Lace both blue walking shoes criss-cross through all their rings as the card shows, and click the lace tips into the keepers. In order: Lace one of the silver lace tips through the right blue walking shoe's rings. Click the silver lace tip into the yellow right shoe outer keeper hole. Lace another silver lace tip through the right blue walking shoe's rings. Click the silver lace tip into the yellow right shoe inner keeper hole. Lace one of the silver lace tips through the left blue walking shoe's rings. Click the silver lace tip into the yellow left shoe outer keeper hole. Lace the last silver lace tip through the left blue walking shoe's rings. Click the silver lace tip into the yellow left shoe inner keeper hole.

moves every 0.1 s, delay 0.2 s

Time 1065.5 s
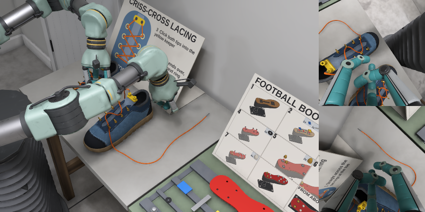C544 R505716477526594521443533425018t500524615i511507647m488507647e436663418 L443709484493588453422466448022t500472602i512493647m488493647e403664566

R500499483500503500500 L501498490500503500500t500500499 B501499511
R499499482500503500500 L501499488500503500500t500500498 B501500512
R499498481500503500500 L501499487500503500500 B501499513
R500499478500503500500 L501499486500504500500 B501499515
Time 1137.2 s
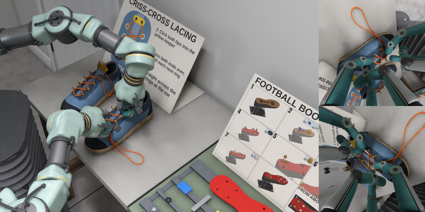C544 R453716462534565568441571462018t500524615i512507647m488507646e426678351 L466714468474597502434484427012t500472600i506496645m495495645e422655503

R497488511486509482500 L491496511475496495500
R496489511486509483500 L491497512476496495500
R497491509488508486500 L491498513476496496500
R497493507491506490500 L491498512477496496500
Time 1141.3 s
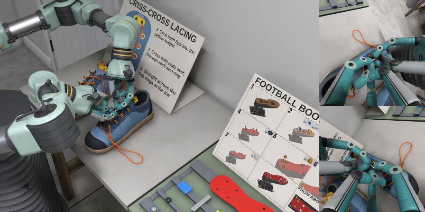C544 R457714471575562524453575453018t500524615i512507647m488507646e435653396 L461712474487582445437450441012t500472600i506496645m495495645e415671552

hold
hold
hold
R499499499
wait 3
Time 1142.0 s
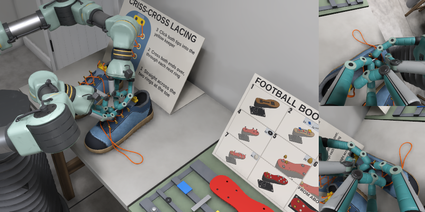C544 R457714471575562524453575453018t500524615i512507647m488507646e435653396 L461712474487582445437450441012t500472600i506496645m495495645e415671552

Ri491494496m509494497
hold
hold
Ri493497497m507497497
Ri491497495m509497495
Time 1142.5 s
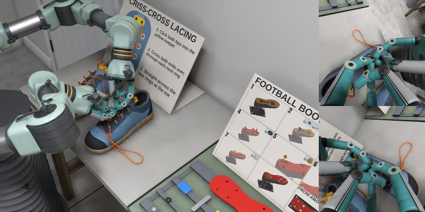C544 R457714471575562524453575453009t500524615i506503645m494503645e435653395 L461712474487582445437450441012t500472600i506496645m495495645e415671552

Ri488496494m512496493
Rt500500497i485496491m514496491
Rt500500496i483496490m517496489
Ri482497489m518497489
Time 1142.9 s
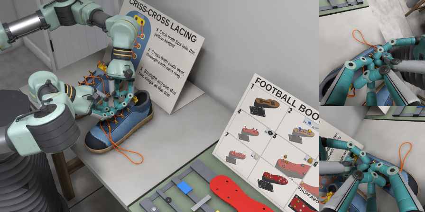C544 R457714471575562524453575453008t500524615i506502644m494502645e435653395 L461712474487582445437450441012t500472600i506496645m496494645e415670552

hold
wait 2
Li508496499m491495501
Lm492496500
Lt500500501
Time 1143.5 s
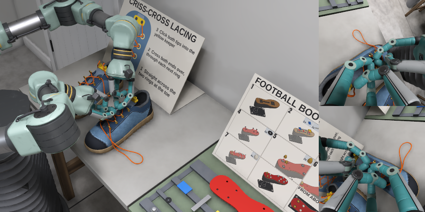C544 R457714471575562524453575453007t500524611i505501645m494501645e435653395 L461712474487582445437450441012t500472600i506496645m496494645e415670552

Li507496501m493497501
Lt500500502i501500502m498500502
Li498501502m500502502
Lm502503501
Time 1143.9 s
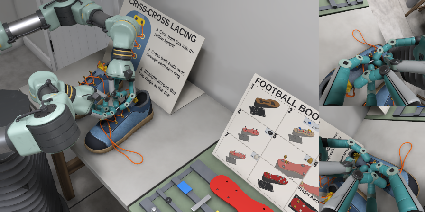C544 R457714471575562524453575453007t500524611i505501644m495501644e435653395 L461712474487582445437450441024t500472601i514492644m488490645e415671552

Lt500500498
hold
hold
R498499500499499502500 L500496501
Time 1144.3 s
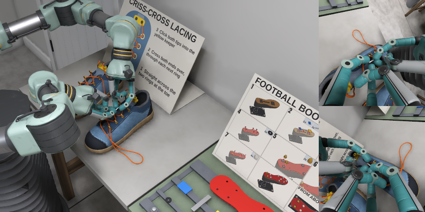C544 R457714471575562524453575453007t500524611i505501644m495501644e435653395 L461712474487582445437450441022t500472600i512493646m488493646e415671552

R497499500499497505500 L501494503500501499500
R497498501498494510500 L500492509501502497500t500500501
R496498501498491514500 L498494515503504495500t500500502
R496498502497489517500 L493497522505507492500t500500502
R495499503497489518500 L490501525506509490500
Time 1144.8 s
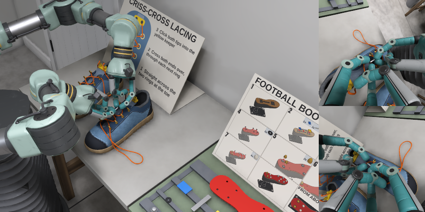C544 R457714471571566525451572450007t500524611i505501644m495501644e435654393 L461711475488582445435451441021t500472600i512493646m488493646e414670552

R495499503497488518500e500506485 L489502524505508490500
R495498503497488518500e500505488 L491503519504507492500t500500498
R495498503497488518500e501507491 L494501511503504495500
R495499503497489518500
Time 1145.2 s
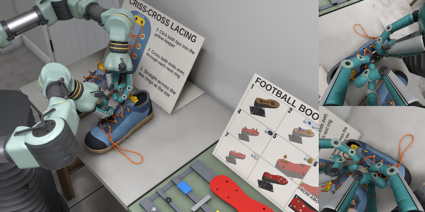C544 R455715472553579530445559442007t500524611i505501644m495501644e435656387 L459711483492586450426461445021t500472602i512493646m488493646e411668558

R495502505497490515500 L498499501
R494503506498492512500
R494504507t500500503i495500497m505500497 Lt500500501
R495503506t500500502i493500496m508500496 Lt500500502
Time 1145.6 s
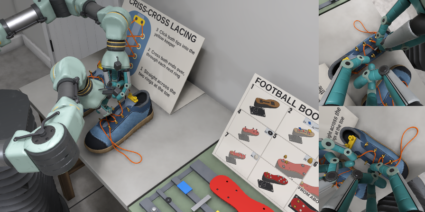C544 R453715474532589533442546432007t500524611i505501644m495501644e436658385 L458712486494588453423466446021t500472600i512493646m488493646e409667560

Rt500500499i491500494m510500494
R498501501i489500493m513500493
Ri486500491m514500491
Ri483499490m516500490 Lt500500498
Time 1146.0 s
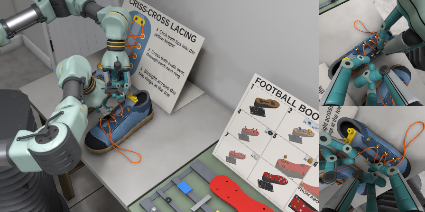C544 R451717476525591533443541429007t500524612i505502644m495502644e436660386 L458712486494588453423466446021t500472602i512493646m488493646e409667560

hold
hold
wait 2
R499499500496500500500 L500500499500502500500t500500501
R500499501492499499500 L501501499501503501500t500500502
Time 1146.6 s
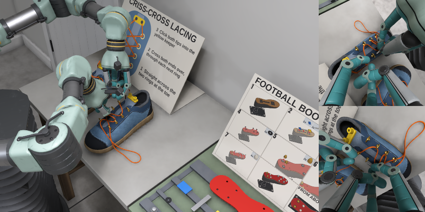C544 R451717476525591533442542430008t500524610i506503644m495503644e436660387 L458712486494588453423466446021t500472600i512493646m488493646e409667560

R500500503487498498500 L502502500501504502500t500500502
R500500504483498498500 L502502500502504502500
R501501504482498498500 L501501500501503502500
R501501504484499498500 L500500499501502501500t500500498
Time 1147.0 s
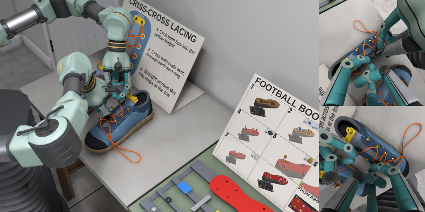C544 R452718476525593527443537426008t500524611i506503644m495503644e436657391 L459713486492588453422465448021t500472602i512493646m488493646e410667559

R501502502489499498500
R501502501
hold
hold
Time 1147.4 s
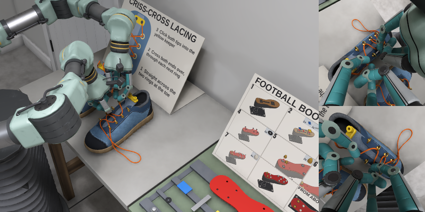C544 R452718477527596510445524420008t500524610i506503644m495503644e435651402 L459713486489588455421464450021t500472601i512493646m488493646e411666557

Lt500500501
Lt500500502
hold
hold
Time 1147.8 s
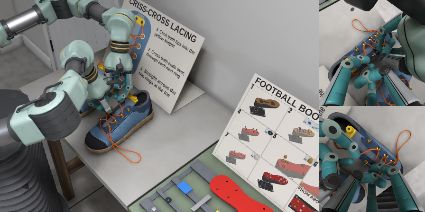C544 R453719477527596508446522419008t500523611i506503644m495503644e434651403 L459713486489588455421465450021t500472601i512493646m488493646e411666557

R500499500499499499500 L499499502498501499500
R500499501499499497500 L499499504496502498500t500500498
R501499503498498495500 L500499505495503498500
R501500504499498494500 L500499504495502498500
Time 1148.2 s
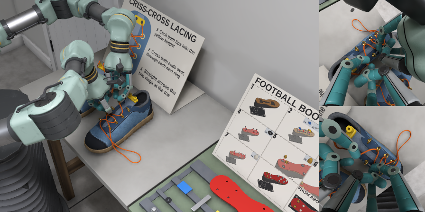C544 R453719478528596508446522419008t500524610i506503644m495503644e434651404 L459713486489588455421465450021t500472602i512493646m488493646e411667557

R500500503503500493500
R500500502508501492500
R500501500512502491500 Lt500500501
R499501498515503491500 Lt500500502
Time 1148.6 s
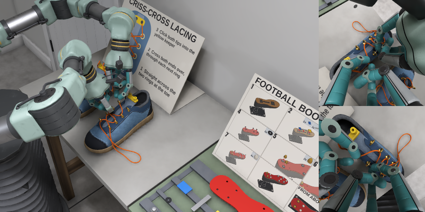C544 R454719479533594507449525418008t500524610i506503644m495503644e434650405 L460713488490586450419464454021t500472600i512493646m488493646e409669560

R499501498517503490500
R498501498517504490500
R498501498517504489500
R497501498517504489500i496498499m504498499 Lt500500498
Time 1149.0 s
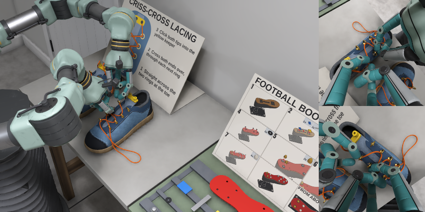C544 R454720479543588520450542424008t500524611i506503644m495503644e435653399 L460713488490586450419464455021t500472602i512493646m488493646e409669560

R497501498515503490500i493497497m506497497
R497500499512502492500t500500501i490496496m509496496
R498499499507501495500i487495494m511495494
R498499500504501497500t500500502i486496493m514496493
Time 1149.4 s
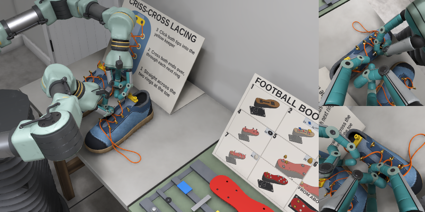C544 R454720479555577533453561436007t500524610i505502644m495502644e437658393 L460713488490586450419464454021t500472601i512493646m488493646e409669560

R499499500t500500502i484496490m516496490 Lt500500501
Lt500500502
hold
hold
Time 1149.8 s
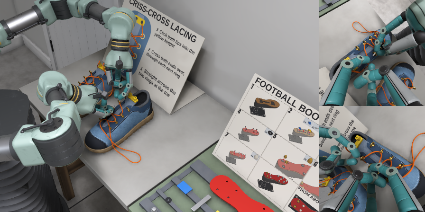C544 R454720479559572538455568441006t500524613i505501645m495501645e437660392 L460713488490586450419464454021t500472600i512493646m488493646e409669560

hold
Lt500500498
hold
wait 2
L498499499
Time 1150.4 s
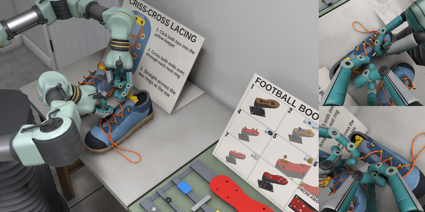C544 R454720479559571538455568441007t500524613i504500645m495500645e437660392 L460713488490586450419464454021t500472600i512493646m488493646e409669560

L496501497t500500501
L494503494t500500502
L492506491500501500500
L491508489
L492509490
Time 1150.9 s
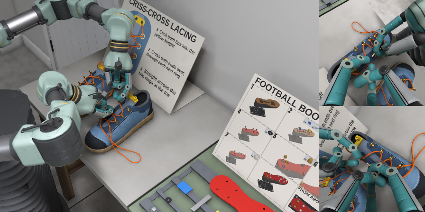C544 R454720479559571538455568441006t500524613i504500645m495500645e437660392 L459714487490586450419464454021t500472602i512493646m488493646e409669560

L494508492t500500498
L497507494
L499505496
L499503497
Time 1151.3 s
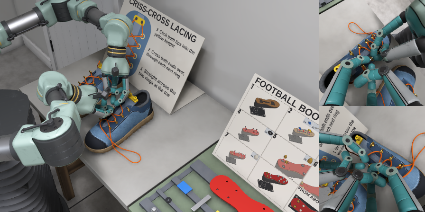C544 R454720479559572538455568441006t500524613i504500645m495500645e437660392 L456717484489586450418464455021t500472601i512493646m488493646e410671560

hold
Lt500500501
Lt500500502
hold
hold
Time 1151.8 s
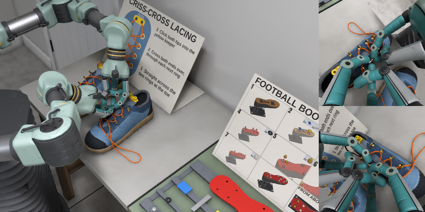C544 R454720479559572538455568441006t500524613i504500645m495500645e437660392 L456719483489586450418464455021t500472601i512493646m488493646e410672559

L500499500
Lt500500498
hold
hold
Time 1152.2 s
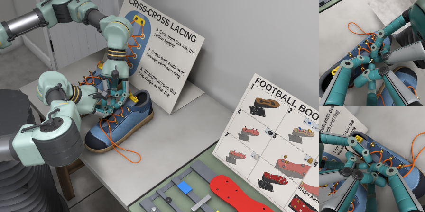C544 R454720479559572538455568441006t500524613i504500645m495500645e437660392 L457719483489586450418464455021t500472602i512493646m488493646e410672559

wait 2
Lt500500501i491506496m509506496
Lt500500502i491506497
hold
Li490505496m512507495
